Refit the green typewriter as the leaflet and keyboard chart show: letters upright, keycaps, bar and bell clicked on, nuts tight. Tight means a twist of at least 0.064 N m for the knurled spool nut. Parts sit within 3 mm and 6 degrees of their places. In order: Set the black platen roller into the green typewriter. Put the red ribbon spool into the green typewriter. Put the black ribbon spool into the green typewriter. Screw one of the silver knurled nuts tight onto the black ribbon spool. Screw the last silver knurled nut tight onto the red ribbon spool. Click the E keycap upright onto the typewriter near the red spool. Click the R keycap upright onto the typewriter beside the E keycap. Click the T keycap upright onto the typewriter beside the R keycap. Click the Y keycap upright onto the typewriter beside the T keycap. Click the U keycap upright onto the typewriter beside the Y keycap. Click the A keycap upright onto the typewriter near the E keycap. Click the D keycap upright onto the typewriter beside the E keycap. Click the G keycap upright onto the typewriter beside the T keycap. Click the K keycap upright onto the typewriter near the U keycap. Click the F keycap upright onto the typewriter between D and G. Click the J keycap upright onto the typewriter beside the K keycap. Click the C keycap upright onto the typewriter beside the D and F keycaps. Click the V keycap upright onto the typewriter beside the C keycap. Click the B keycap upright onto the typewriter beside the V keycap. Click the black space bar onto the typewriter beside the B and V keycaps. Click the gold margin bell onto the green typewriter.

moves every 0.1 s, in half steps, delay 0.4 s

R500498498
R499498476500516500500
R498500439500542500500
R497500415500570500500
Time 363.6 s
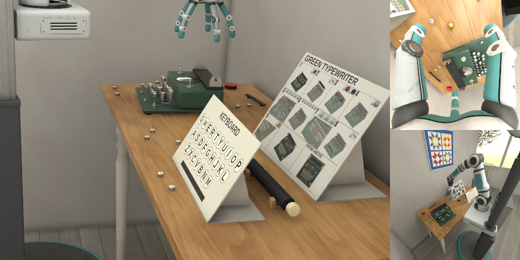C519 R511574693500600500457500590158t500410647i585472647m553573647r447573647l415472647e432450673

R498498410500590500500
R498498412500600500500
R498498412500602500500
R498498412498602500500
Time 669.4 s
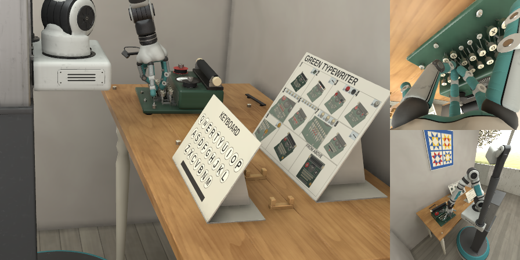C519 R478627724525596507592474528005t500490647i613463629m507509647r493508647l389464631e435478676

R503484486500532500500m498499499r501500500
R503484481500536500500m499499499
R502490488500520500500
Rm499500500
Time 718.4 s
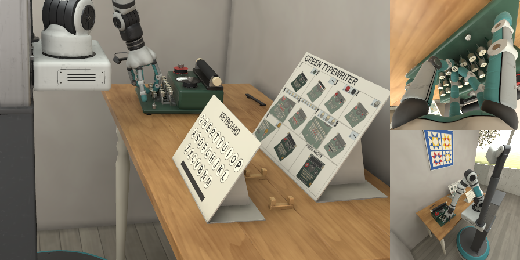C519 R471631731536593507592464515014t500484647i600467640m509512646r491512647l398467639e432481684

R501486497t500504500i514495489m499500502r502498501l489496490
R497464497t500505500r502498501
R496466491498498505500t500506500m497498501r503497501
R501486482494496518500t500505500m496495500r503496500
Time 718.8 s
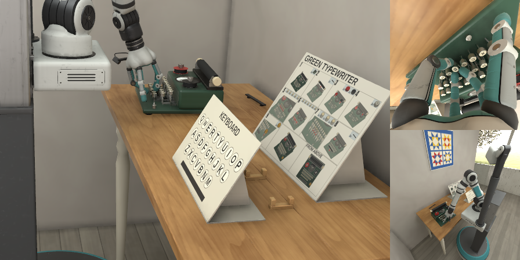C519 R471631731536593507592464515019t500482647i599468640m511514645r489514646l398467639e432481684

R507502482493496520500r503495500
R506502489498498512500t500502499i502500498m499498499r501498499l500500501
R500500496t500500499m498498499r502498499l500500501
Rm498498500
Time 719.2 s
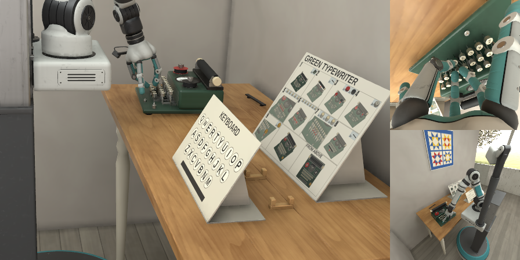C519 R470626730533594506593467517013t500488647i611464631m509513647r491513647l388464629e430479679

Ri503499497
R496500500500496500500t500500501r501499500
R485506506500484500500m499499499
R481510510500478500500l499500499
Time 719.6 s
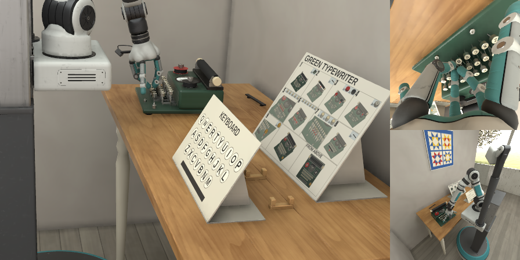C519 R471627728525597505595474518006t500490646i610464632m507510647r493509646l387463629e432479677

R491510508500486500500
R501508502
R504506500
R506502499l498499498
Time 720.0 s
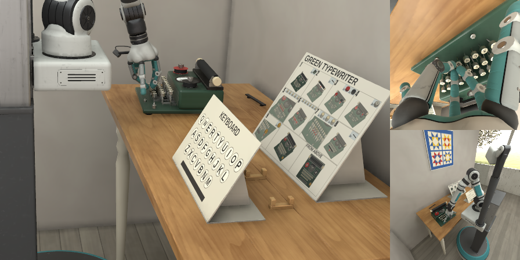C519 R469628729525597507593474525005t500490647i611464631m507508647r493509647l388464630e432479678

R506500499500504500500
R507502501500510500500r502501500
R505502502500520500500l500500499
R505500502500522500500m498502501
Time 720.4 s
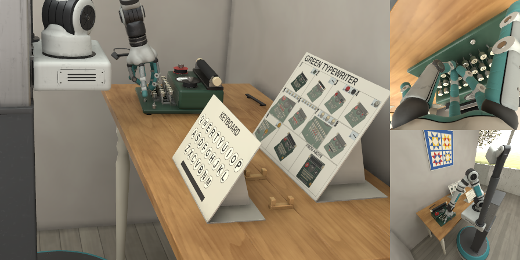C519 R469629730525597508592474529005t500490647i611464631m507508647r493508646l389464631e433480680

R504494500m498503501r502503501
R502490495m498504501
R503486481500498500500m499501500r501501500l498499498
R503486477500496500500l498499498
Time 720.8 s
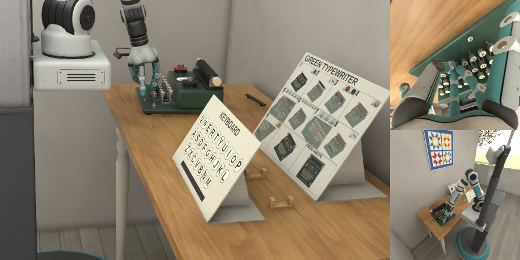C519 R470629731525597505595474520003t500490647i611464631m507506646r493506646l388464630e433480681

hold
R500496496l496499496
hold
Rl497499498
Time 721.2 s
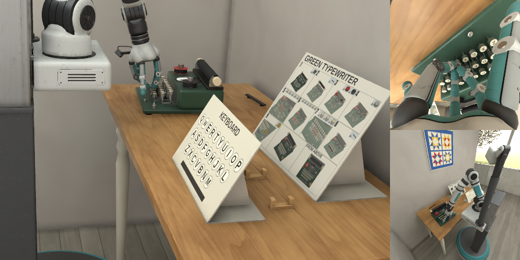C519 R471627729525597505595474518006t500490647i611464631m507509647r493509647l392465633e433479679

R498502501
R498506510l496499496
R497510514l497499497
R498510510
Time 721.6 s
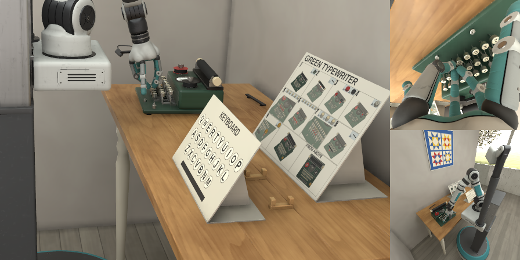C519 R471627728525597505595474519006t500490647i611464631m507509647r493509647l391465633e432479678

R498508505
R498506501
R499508498
R499512498r502499500
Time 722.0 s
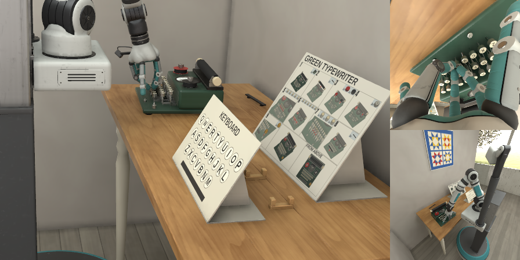C519 R470629730525597505595474519006t500490647i611464631m507509647r493509647l388464630e433480680

R499514498m499499500
Rm499499500r503499500
R499510498
R501500497r504499499
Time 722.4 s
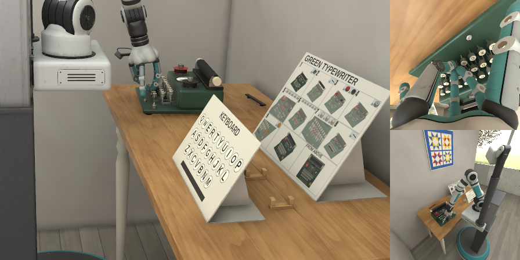C519 R470630731526596505595474518005t500490647i612464630m506509647r492509647l388463629e434480682

R501492493r505499499
R503484481
R503482477m499500499r502500499
R502488484r501500499
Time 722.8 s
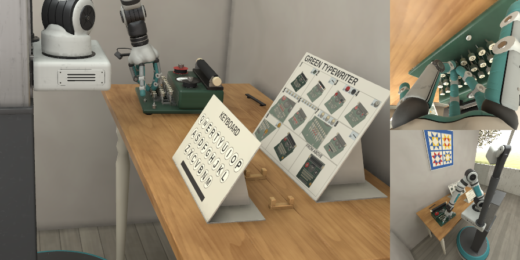C519 R470630731526596505595473518005t500490647i612464630m506508647r492508647l388463629e434481682

hold
Rm499500500
Rr501500500
R500488500t500497500m500502500r499502500
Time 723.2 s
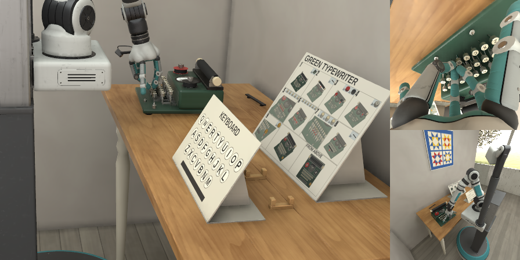C519 R471627728525597505595474519005t500490647i612464630m507508647r494508647l388463629e433479678

R504464498t500494500m502505500r497505500
R514436503501498502500t500491500m504507500r495507500
R536414508499498503500t500490500m506509500r494509500
R562410517498496505500t500489500m507510500r493510500
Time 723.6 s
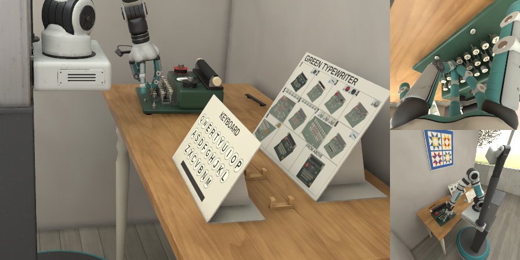C519 R471627728525597505595474519005t500490647i612464630m507508647r493508647l388463629e432479678

R587424526497496508500t500489500m507510500r493510500
R607446532497494508500t500491500m506508500r495508500
R620468536497494508500
R622484535497494508500
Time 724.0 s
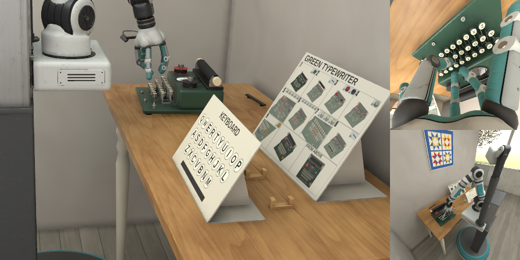C519 R476612730524597505595475520024t500480647i612464630m511516647r488516647l388463629e429475668

R623494534496494506500r499501500
R623498534498494505500
R622500535499494507500
R622502535499494507500
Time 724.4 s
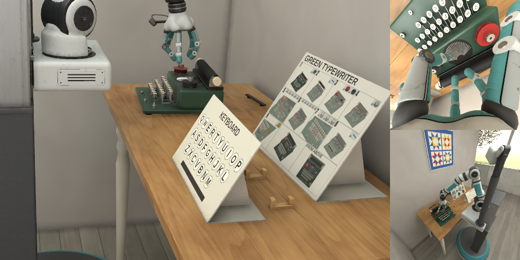C519 R500602737517598504595483524045t500469647i612464630m518524647r483524647l387463629e436477671

R622508535498494505500
R617518535498494505500
R607534532500494504500
R598548530500494504500
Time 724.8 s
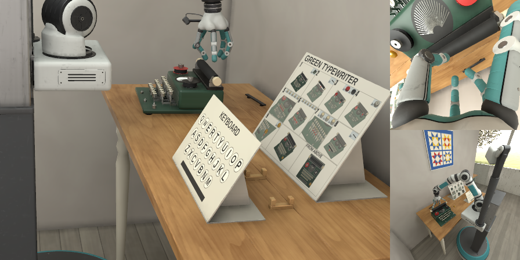C519 R526602745510599502595490529046t500469647i612464630m518525647r482525647l387463629e453487682

R582566524500494504500
R565580520500496504500
R547590513502496504500
R529592507501496502500
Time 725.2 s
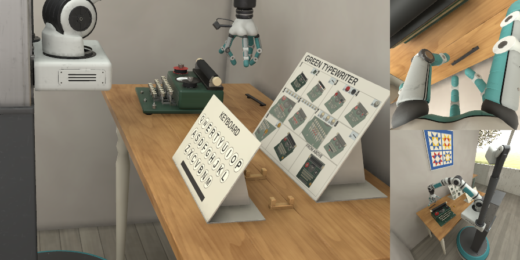C519 R551608753505600500594495533046t500469647i612464630m518525647r482525647l387463629e472505692

R514578503
R505558502502500499500
R500530500
R499510498
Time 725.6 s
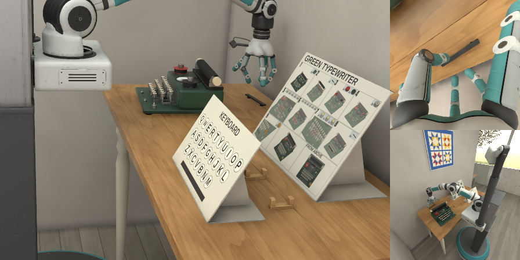C519 R564626757500600500593500537046t500469647i612464630m518525647r482525647l388463629e485530698

hold
hold
R495512498t500502500i501500499m499499500r501499500
R492524497t500505500m497496500r503496500
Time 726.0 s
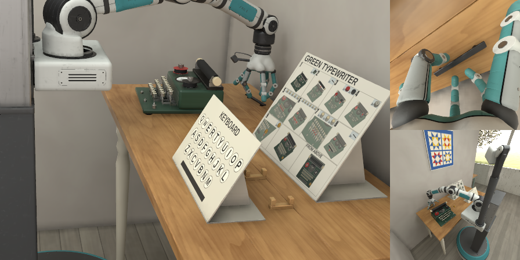C519 R566637757500600500593500537046t500469647i612464630m518525647r482525647l387463629e488541699

R494520496t500506500
R498508496t500506500i502499498m497496500r503496500
R499502498t500506500m497496500r503496500
Rt500506500m497496500r503496500
Rt500506500m497496500r503496500
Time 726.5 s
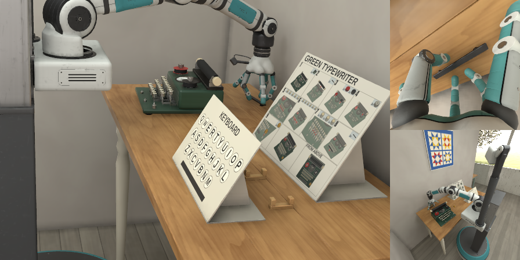C519 R565640757500600500593500537043t500471647i611464631m518524647r483524647l388463629e488542700

Rt500506500m497496500r503496500
Rt500506500m497496500r503496500
Rt500506500m497496500r503496500
Rt500506500m497495500r503495500
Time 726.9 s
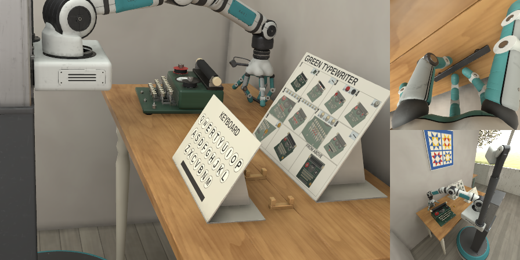C519 R565642757500600500593500537030t500478647i612464630m514519647r486519647l388463629e488543700

Rm496495500r503495500
R497496497t500503499m499498499r501498499
R497474497t500506496i499500501m497496497r503496497l502501502
R494444496t500509494i495501504m496494495r504494495l506502505
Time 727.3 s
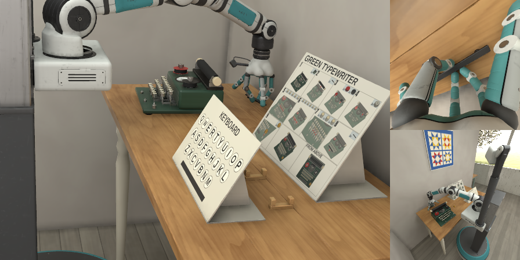C519 R565641757500600500593500537018t500486647i613463629m511515647r489515647l388463629e488543700

R484408494501502497500i492503507
R471390488500502496500l506502505
R452390485501504493500i494502505l506502505
R438402481501504491500i494502505m497494497l506502505
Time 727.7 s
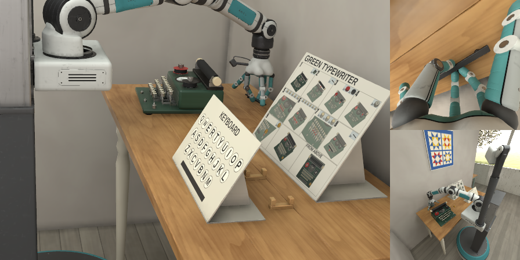C519 R565640757500600500593500537015t500487648i612463630m510513647r490514647l388464630e488541700

R420418475501504491500i494502504l506502504
R403432472503506492500l506502504
R391448468503506492500r502494497l507502504
R381462466501506491500i496501502m498494497l507502504
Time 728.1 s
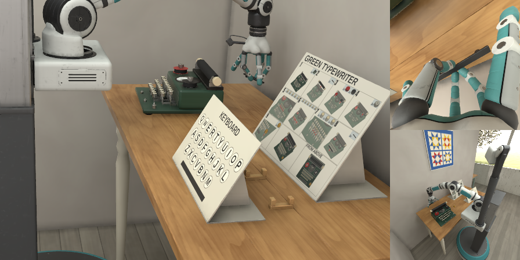C519 R559619756503600501593496535013t500488647i605466636m509513646r491513646l395466635e481520696

R377476466501506491500i495502503l506502504
R374482465501506493500i495502503l506502503
R373486463503506492500i495501502l504501502
R373486463502506490500
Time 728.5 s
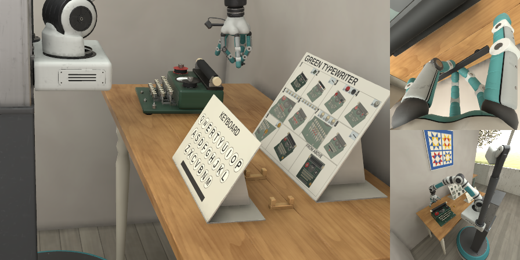C519 R539604750511599503594489532014t500488647i599468640m509513647r491513646l402468641e464496688

R373490463502504490500i497501501l501500500
R374494465503504492500
R377510466503506492500
R379530467503506492500
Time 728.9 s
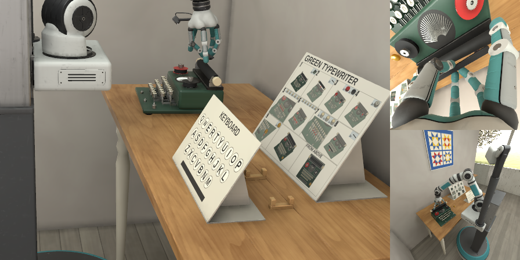C519 R513600743519598504594481527014t500488647i593470644m509513647r491513646l410471645e444482677

R393556469503506492500
R413582474503506492500
R438598481502504495500
R463600490501502497500
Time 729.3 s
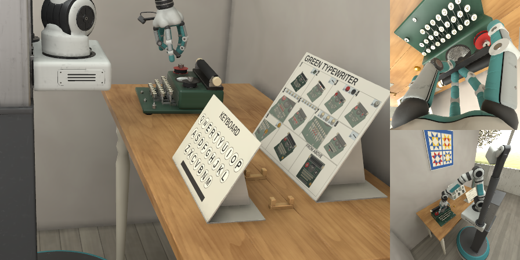C519 R486600736527596506593473523014t500488647i590471644m509513647r491513646l411471645e428475665

R482586494502502499500
R491566495
R496540495
Ri499500501m498493497r502494497
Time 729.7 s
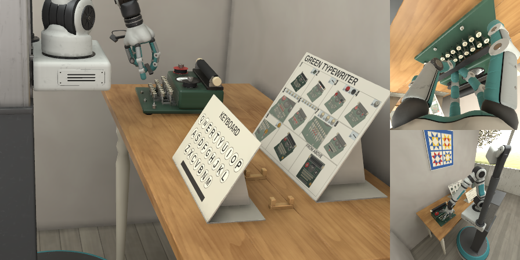C519 R467616731533594506592466519014t500488647i590471644m509513647r491513646l411471645e426475669

hold
R502498499
hold
R502502499501502502500
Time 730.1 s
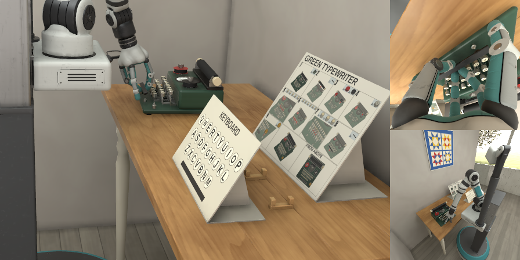C519 R464631730534594506592466518014t500488647i590471644m509513647r491513646l411471645e429480683

R499508498503504501500
R498510496502504499500
R500510496
R501506497
